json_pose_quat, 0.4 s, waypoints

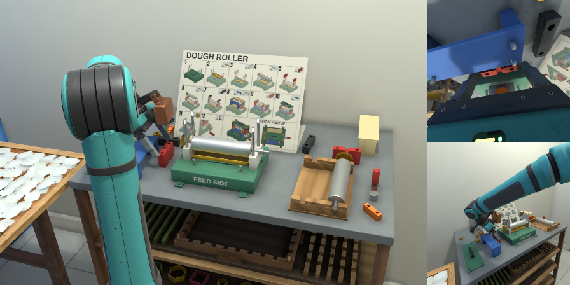R 621 -5 58, -14 -48 -87, 96 -29 1, 96. Base. Camera -545 -185 737, 86 1 -50, -2 -100 -5
{"arm": {"position": [0.621, -0.005, 0.058], "rotation": [0.156, 0.776, 0.576, -0.205], "gripper": 0.096}, "base": [0.000, 0.000, 0.000]}

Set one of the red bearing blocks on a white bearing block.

{"arm": {"position": [0.619, -0.017, 0.039]}}
